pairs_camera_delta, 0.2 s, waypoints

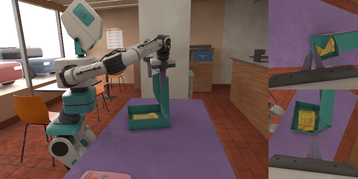R 162 -20 1059, 6 87 48, 99 -10 5, 0. L 124 -106 1454, 6 100 -2, 5 -3 -100, 13. Base. Camera 529, -4 -97 -23

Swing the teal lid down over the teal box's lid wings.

R: position x=+6 y=+9 z=+2 rotation rx=-0.4 ry=-0.6 rz=+2.4 grip=+2 | L: position x=+0 y=+0 z=+0 rotation rx=+0.4 ry=-0.1 rz=+0.1 | base forward=-1 left=+0 turn_left=+0.0
